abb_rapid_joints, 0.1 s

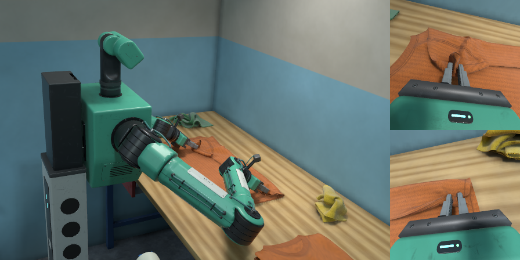R joints 52 49 -73 121 11 -73 74, 624 -208 825, 82 0 -58, 0 -100 1, 15. L joints 41 61 -67 135 3 -72 78, 541 252 834, 85 0 -53, 0 -100 0, 14. Torso joints 550. Base. Camera -392 -1460 1696, 44 82 -37, 89 -45 6
T_ROB_R: MoveAbsJ [52.4,49.4,-72.7,120.6,11.2,-72.7,74.4], vmax, fine, tool0;
T_ROB_R: g_MoveTo 15.0;
T_ROB_L: MoveAbsJ [40.5,61.0,-67.2,134.6,2.6,-72.2,78.1], vmax, fine, tool0;
T_ROB_L: g_MoveTo 14.2;
Set_torso [550.3];
Set_base [0.0,0.0,0.0];

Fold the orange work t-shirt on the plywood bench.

T_ROB_L: MoveAbsJ [40.5,60.9,-67.2,134.6,2.6,-72.3,78.1], vmax, fine, tool0;
